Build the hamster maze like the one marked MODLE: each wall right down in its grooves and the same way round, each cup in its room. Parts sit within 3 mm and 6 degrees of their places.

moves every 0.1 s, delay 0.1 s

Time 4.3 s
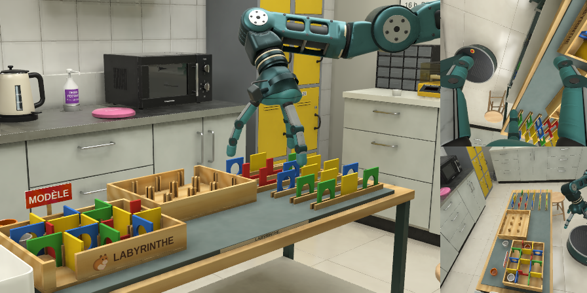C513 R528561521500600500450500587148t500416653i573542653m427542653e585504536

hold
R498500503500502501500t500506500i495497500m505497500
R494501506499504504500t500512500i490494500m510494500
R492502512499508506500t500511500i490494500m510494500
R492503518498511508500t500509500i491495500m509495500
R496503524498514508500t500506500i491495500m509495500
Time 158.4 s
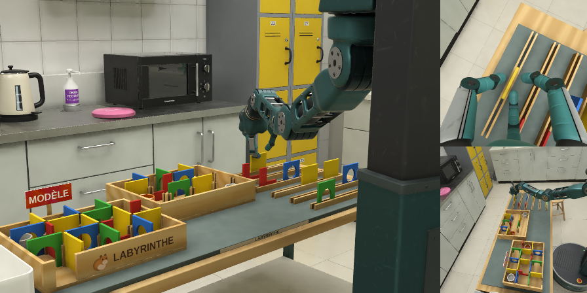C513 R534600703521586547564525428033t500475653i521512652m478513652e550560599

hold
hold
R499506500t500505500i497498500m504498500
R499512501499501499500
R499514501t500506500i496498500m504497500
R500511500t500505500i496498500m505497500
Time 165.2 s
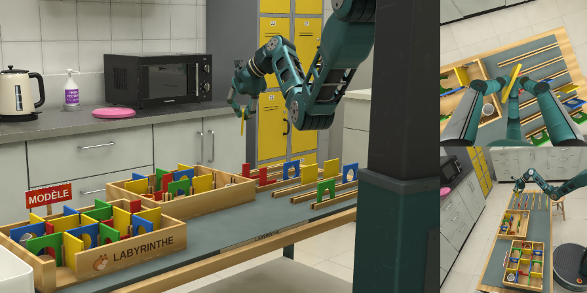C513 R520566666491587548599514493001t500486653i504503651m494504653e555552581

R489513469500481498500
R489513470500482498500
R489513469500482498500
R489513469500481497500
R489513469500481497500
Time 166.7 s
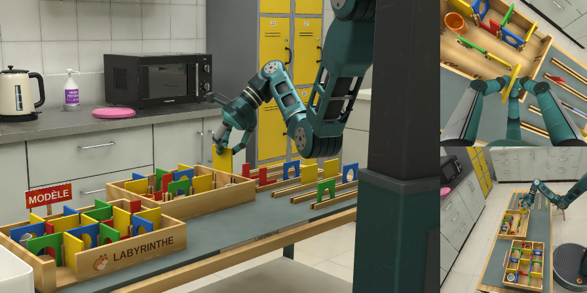C513 R505584626466588533573503568001t500486653i504503651m494504653e556563563

R501501500497502502500
R502503499494504504500
R502506500495504503500
R501509500
R500513500
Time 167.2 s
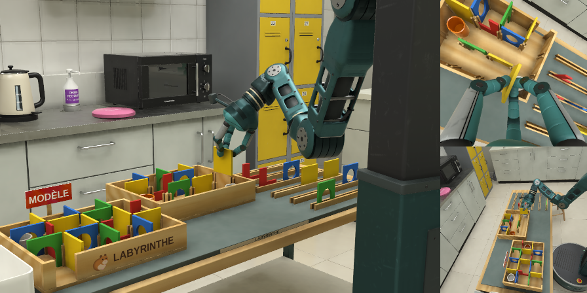C513 R505586626464589529576510564001t500486653i504503651m494504653e557564563

R500517500
R500519500
R500518500
R500519499
R500519500
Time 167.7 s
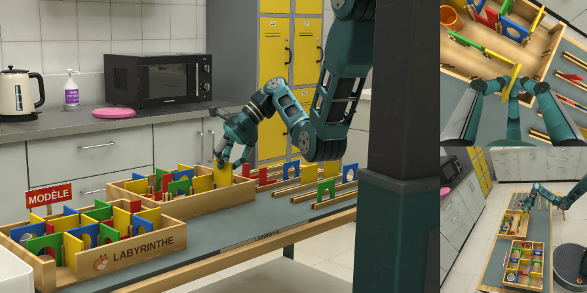C513 R505596626464589529576510564001t500486653i504503651m494504653e558565560

R500519500
R500517500
R500514499
R500509500
hold
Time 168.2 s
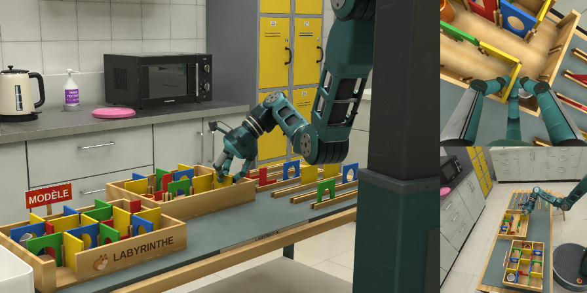C513 R505604626464589529576510564001t500486653i504503651m494504653e559566558

R500501500
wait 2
R500500500t500513494i487492491m517490489
Rt500505498i495497497m506497497
Rt500499500i501500500m499500500
Rt500499500i501501500
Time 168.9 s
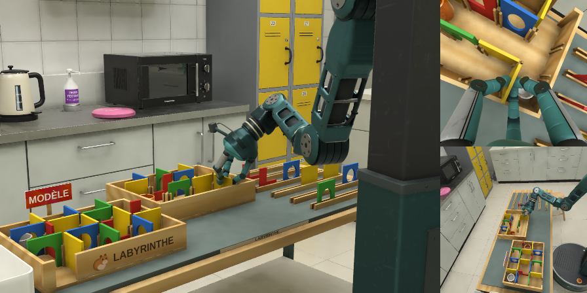C513 R505604626464589529576510564003t500485653i505503651m493504654e559566558

Rt500499500i502501500m499501500
R500498500t500498499m498501499
R500490500t500495499i506504500m494503499
R501479501t500489499i512507501m486508499
R506469504500503500500i513508501
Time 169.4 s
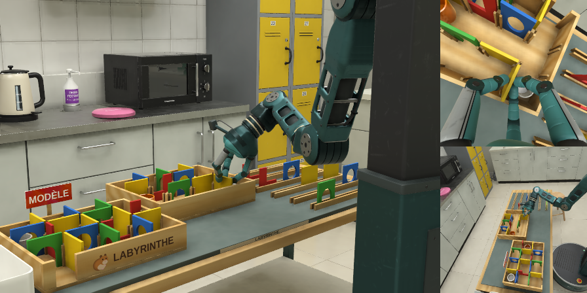C513 R505600626464589529576510564018t500478652i511507651m486508653e559566559

R512466508499506500500t500496500i510506501
R522476514498511499500t500501500m497502500
R530489520497516499500
R535496523496518499500
R535499523496519498500
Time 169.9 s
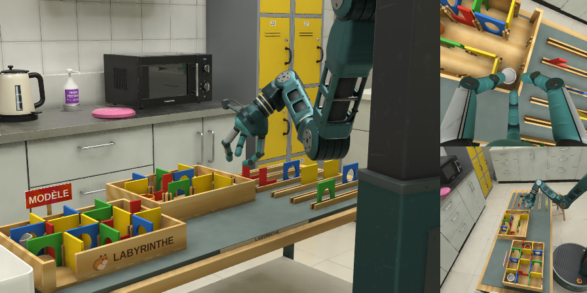C513 R516590633471590533587511548034t500474652i521512652m478513653e561564562

R535500522497518498500
R534500523497518499500
R535500523497518499500
R535500523497518499500
R535500523497519500500
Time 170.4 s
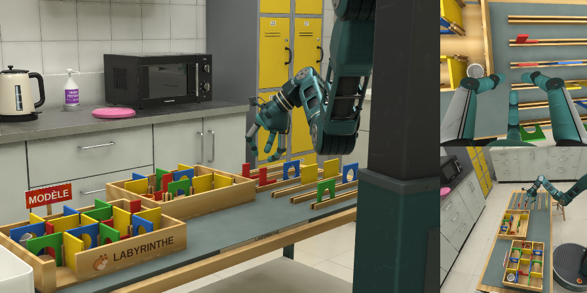C513 R537590647485593534599511513034t500474652i521512652m478513653e567562568

R534500523496519500500
R535500523496518500500
R535500523497518500500
R535500523497518501500
R535500523497518501500
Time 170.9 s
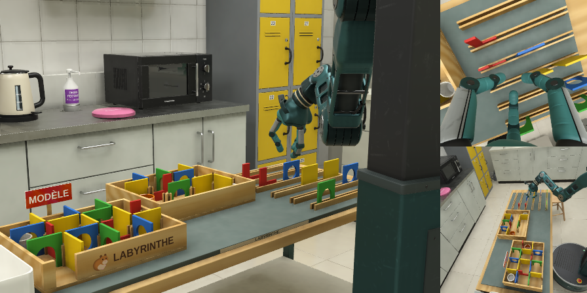C513 R556590659495595530597512478034t500474652i521512652m478513653e572558575

R535499523497518501500
R535500523497518501500
R535500523498518501500
R535500523498518501500
R535499523498518502500
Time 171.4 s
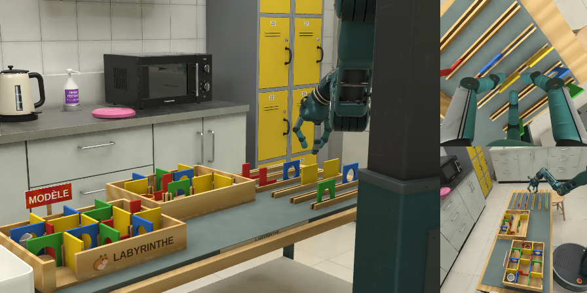C513 R574590670502597526585512449034t500474652i521512652m478513653e577552582

R534501523498518502500
R531508520498516502500
R525516516498513502500
R515520510499508501500
R506519505
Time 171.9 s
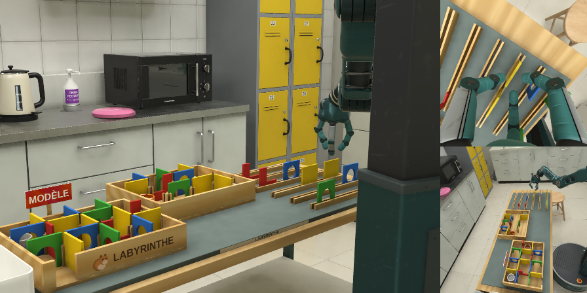C513 R590596681504598520566512426034t500474652i521512652m478513653e584540592

R501512501
hold
hold
hold
R499506500500501500500t500502500i498499500m503499500
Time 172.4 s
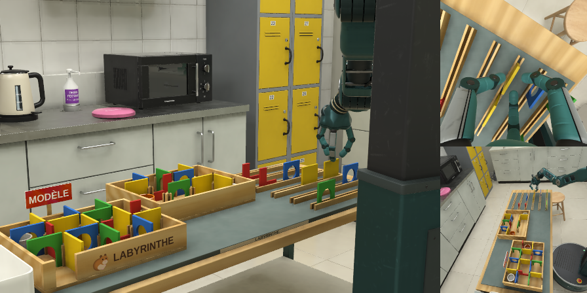C513 R590599681505598520566512426034t500474652i521512652m478513653e584540592

R498512501t500505500i496498500m504497500
R498514500500501499500
R499512500t500505500i496498500m505497500
R500509500t500505500i496498500m505497500
R500505500i496498500m505497500
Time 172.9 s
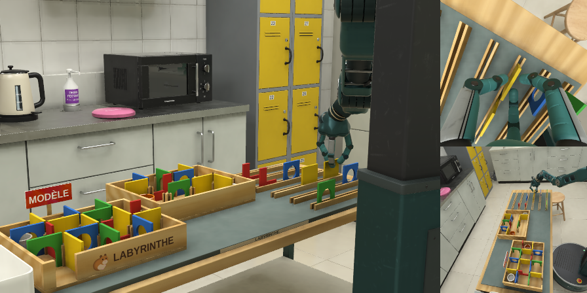C513 R590605681506598520565512425023t500480652i517510652m483510653e584539593

R500503500t500505500i496498500m505497500
Rt500505500i496498500m505497500
Rt500505500i496498500m505497500
Rt500501500i496498500m505497499
Rt500499500i496497500m506496499
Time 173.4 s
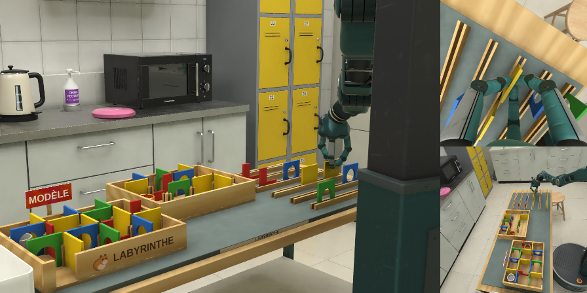C513 R590606682506598520565512425010t500486653i512507653m489506654e584539593

Ri495497500m506496499
Ri495497500m506497499
Ri495497500
Rt500506497i495497497m506497496
R500499500t500512495i488493492m513492491
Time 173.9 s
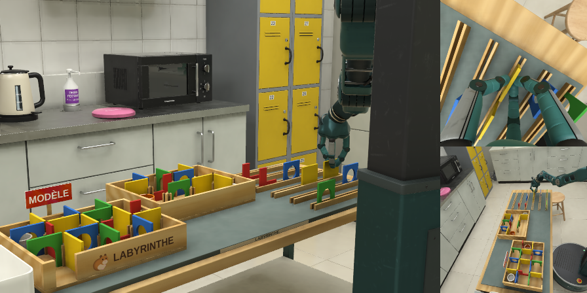C513 R590606681506598520565512425005t500484653i507504654m493504654e584539593

R500490500t500518491i482490486m520488485
R500479500t500518491i481489485m521488484
R500468500
R498460499500499500500m521488485
R489457495500496500500
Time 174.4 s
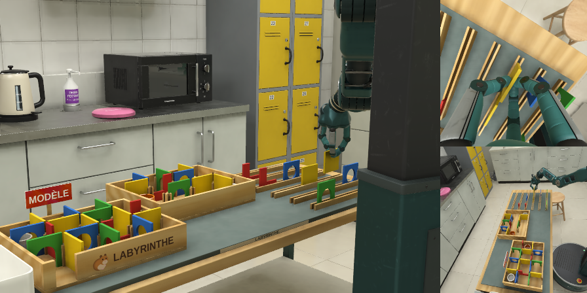C513 R590593681506598521566512426001t500486653i506503652m494503652e584540592

R479462490500492500500
R467477485499487500500
R459491482499483500500
R454499480499482499500
R454501479499482499500
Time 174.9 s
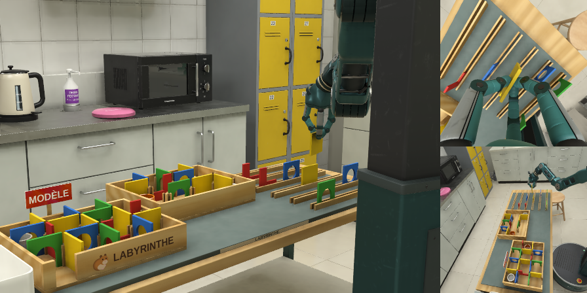C513 R574582674502598521580512441001t500486653i506503652m494503652e579544589

R455500479499482499500
R456500480499482499500
R455500480499482500500
R455500480499482500500
R455500480499482499500
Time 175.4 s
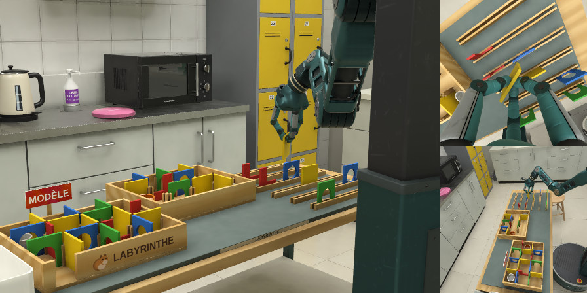C513 R548582662496598520596509474001t500486653i506503652m494503652e568550584

R454500479499482499500
R455501479499482499500
R455500480500482499500
R455500480500482500500
R455500480500482500500
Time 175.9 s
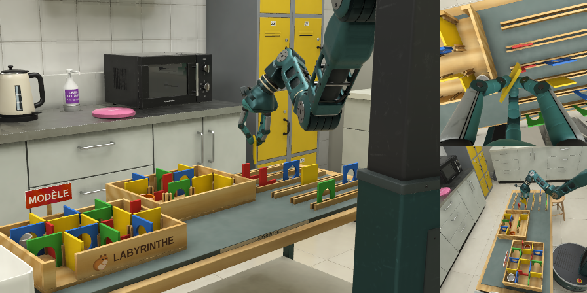C513 R525582652493598518600507504001t500486653i506503652m494503652e559551582

R456500480500482499500
R455499480500482499500
R454500479500482499500
R454500479500482500500
R455500480500482500500
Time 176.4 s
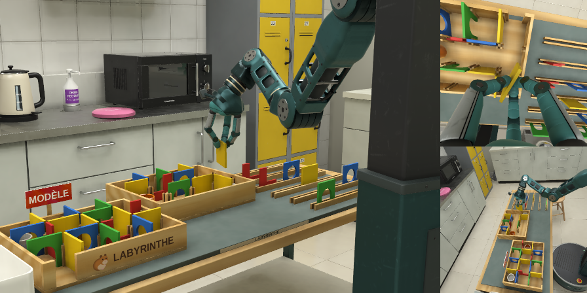C513 R501582641489598515593505537001t500486653i506503652m494503652e548550581

R456500480500482499500
R459500482500483499500
R464502483500485500500
R472503487500489500500
R480503491500492500500
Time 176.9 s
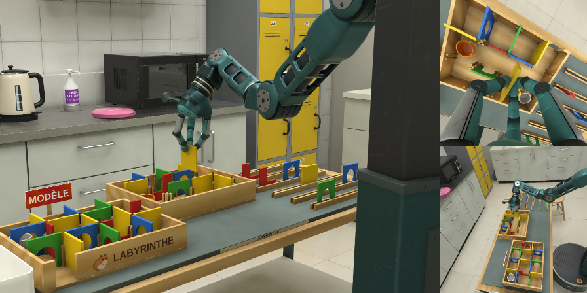C513 R478583630486598511577503564001t500486653i506503652m494503652e534543581

R489502495
hold
hold
hold
R502501500497500501500
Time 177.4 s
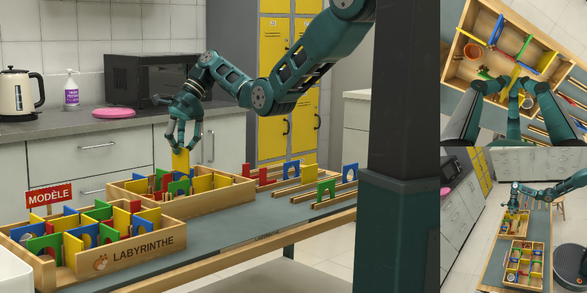C513 R475584629486598511574503567001t500486653i506503652m494503652e532542581

R503502499494500502500
R502505500
R501509500
R500513499
R500516499
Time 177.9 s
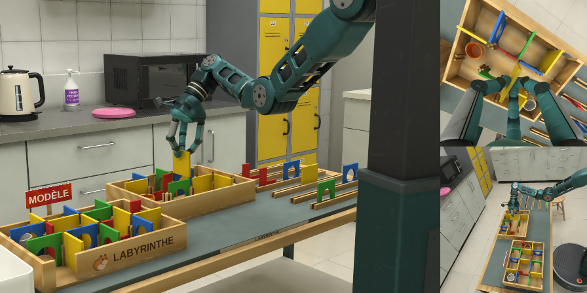C513 R476587629484599506574508566001t500486653i506503652m494503652e533541582

R500518500
R500518500
R500518501
R500518500
R501518500
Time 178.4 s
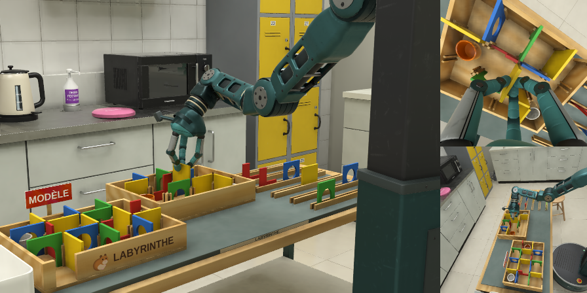C513 R476596629484599505574508567001t500486653i506503652m494503652e534542582

R501517500
R500513500
R500509501
hold
hold
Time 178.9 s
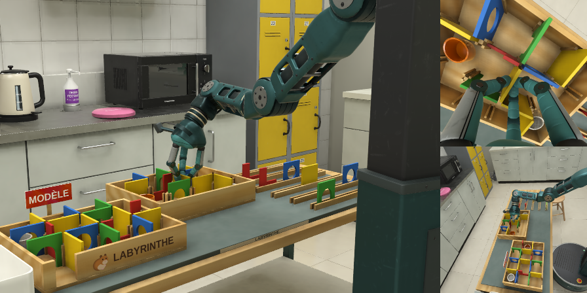C513 R476604628484599505574508567001t500486653i506503652m494503652e534542582

hold
R500501500t500509496i490494494m511494493
Rt500500499i499500500m501500500
Rt500499500i501500500m499500500
R500500500t500499500i501501500m499501500
Rt500499499i501501499m498501499
R500498500t500498499i502501499m498501499
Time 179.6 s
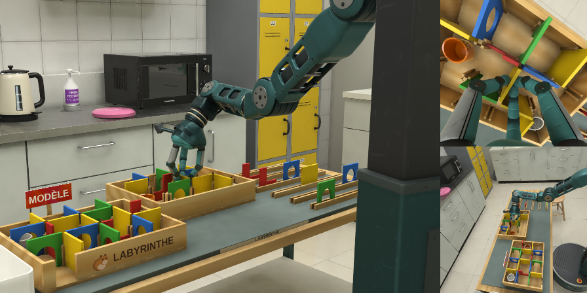C513 R476604629484599506574508567006t500483653i508504652m492504653e534542582

R500489500t500492500i509505500m489506500
R502479500t500488500i514508501m485508500
R508470502500503500500t500492500m488507500
R516468505500508500500t500498500
R527478510500513500500t500502500m498501500
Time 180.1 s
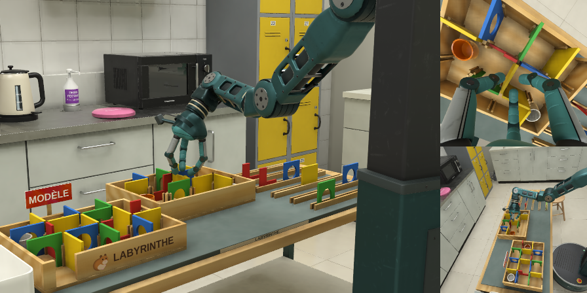C513 R478594629484599507576508564033t500472652i520512652m479512652e536545581

R535490513500516499500
R538498514500518499500
R539500514501519499500
R539501514501519499500
R538501514500519499500
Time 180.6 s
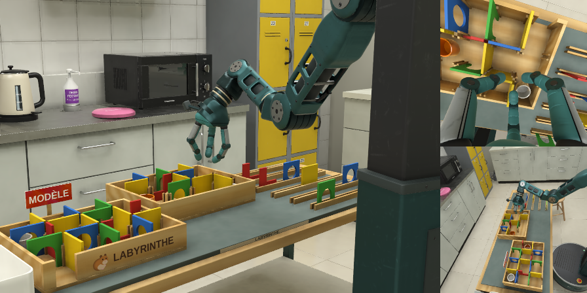C513 R497590637488599512593507537034t500475652i522513653m478513652e547552578

R538500515500519499500
R538500515501518499500
R539500514501518498500
R539501514500519498500
R538500515500519499500
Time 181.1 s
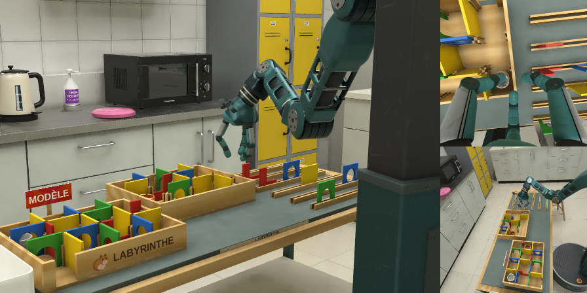C513 R516590644494599515600505507034t500475652i522513653m478513652e555555576

R538500514501518499500
R538500514501518499500
R538501514500519498500
R538500515500519498500
R538500515500519499500
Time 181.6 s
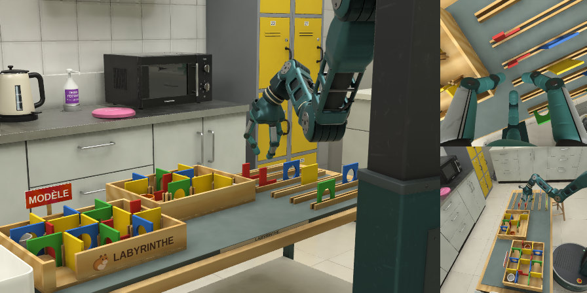C513 R537590651501599516596504472034t500475652i522513653m478513652e562557576

R538500515500518499500
R539500515500518498500
R539500515500519498500
R537501514500518499500
R533508513500516499500
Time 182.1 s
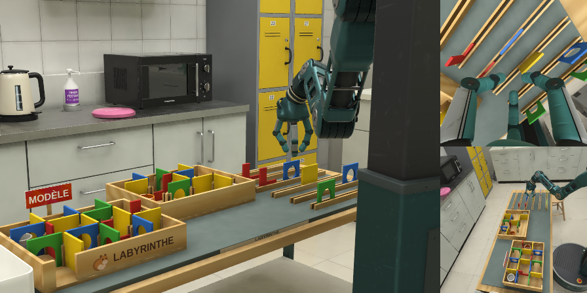C513 R560590660509599513578501438034t500475652i522513653m478513652e569554579

R528515510500514499500
R518519506500509499500
R508519503500504499500
R502513501
hold
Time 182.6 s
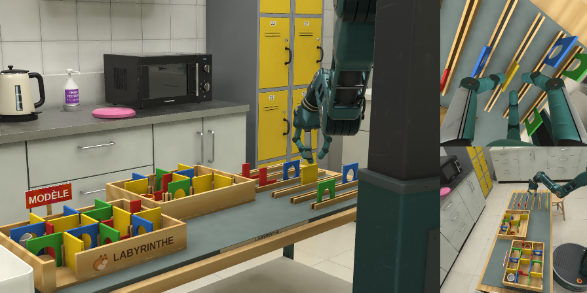C513 R570598664512599511567500425034t500475652i522513653m478513652e572554580

hold
hold
R500505499t500503500i497498500m502499500
R499511499501500500500t500505500i495497500m504498500
R499513500t500505500
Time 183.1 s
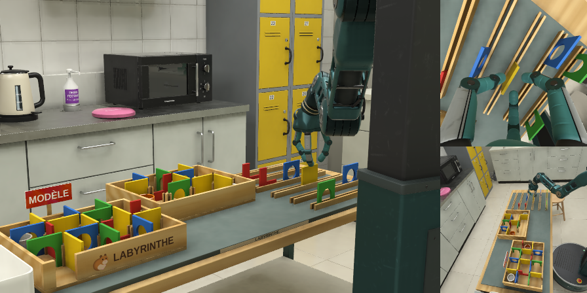C513 R570599664513599511567500425033t500475652i521512653m478513652e571554580

R500511500t500505500i495497500m504498500
R500508500t500505500i495497500m504498500
R500506500t500505500i495497500m504498500
Rt500505500i495497500m504498500
Rt500505500i495497499m504498500
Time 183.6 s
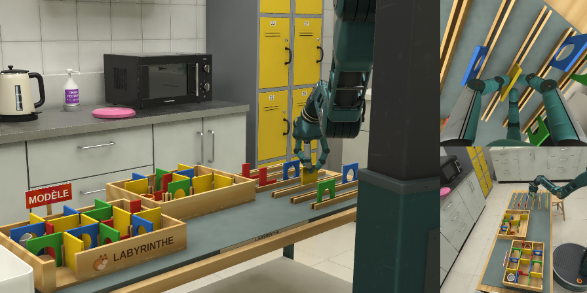C513 R570605664513598512566500425017t500484652i514508653m484509652e571555578

R500500500t500505500i495497499m504498500
Rt500500499i499499500m504498500
Rt500499499m504497500
Ri500500499m505497500
Rm505497500
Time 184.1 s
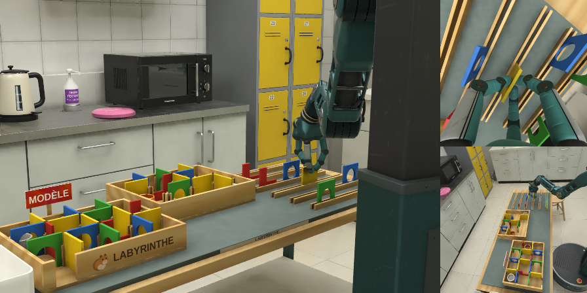C513 R570605664513598512566501425010t500485653i511506653m489506653e571555578

Ri498499499m502499499
Rt500507497i491495496m508496495
R500498500t500514493i484490490m514492489
R500489500t500517491i481489487m518489487
R500478500i484490489m516490489
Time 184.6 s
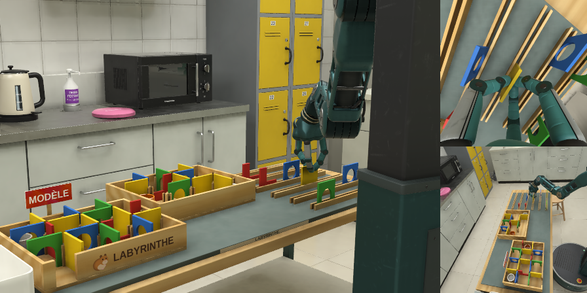C513 R570604664513598512567500425002t500486652i506504651m494504651e571555579

R500465500i485491490m515490489
R498457499500499500500i484490489m517490488
R487457494500495500500
R474464488499489500500
R462479483499485500500
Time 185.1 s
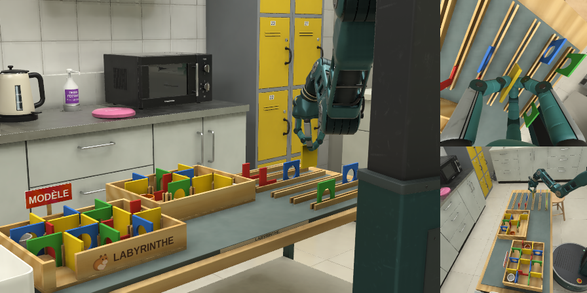C513 R568587663512598513569501427002t500486652i506503650m494503651e571553581

R456493480500482500500
R453500478500480500500
R453500479500480500500
R453501479500481501500
R454501479499481501500
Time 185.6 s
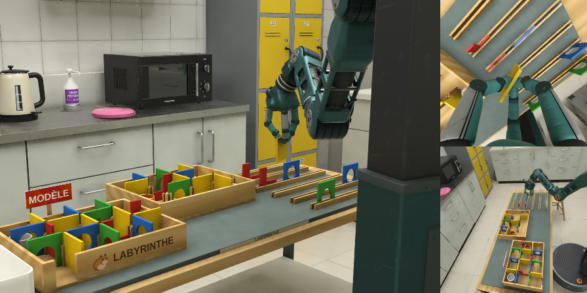C513 R543581652507598517590501457002t500486652i506503650m494503651e561556576

R454500479499481501500
R454500480500480501500
R453500480500480501500
R453500479500481501500
R454499479500481501500
